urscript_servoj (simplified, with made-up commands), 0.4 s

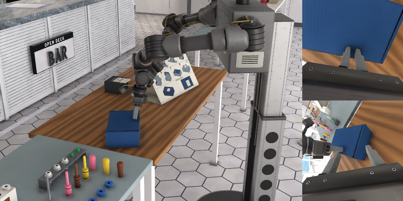R joints 68 49 -114 108 7 -15 -75, 534 -148 161, 51 68 -53, 45 -74 -50, 70. L joints 83 -5 -119 75 -60 -9 -9, 540 5 101, 17 0 -99, 0 -100 0, 14. Torso joints 848. Base. Camera 499 1785 924, -2 -92 -39, -100 3 -1
right: servoj([1.1866, 0.8486, -1.9889, 1.8904, 0.1169, -0.2539, -1.3121])
right: rq_move(92)
left: servoj([1.4531, -0.0800, -2.0684, 1.3027, -1.0423, -0.1576, -0.1619])
left: rq_move(223)
set_torso([0.848])
set_base([0.000, 0.000, 0.0000])

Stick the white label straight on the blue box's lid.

right: servoj([1.4214, 0.8515, -1.9932, 1.6942, -0.2925, -0.1499, -0.8701])
right: rq_move(99)
left: servoj([1.4389, -0.0843, -2.0730, 1.2860, -1.0366, -0.1623, -0.1596])
left: rq_move(222)
set_torso([0.846])
set_base([0.000, 0.000, -0.0001])
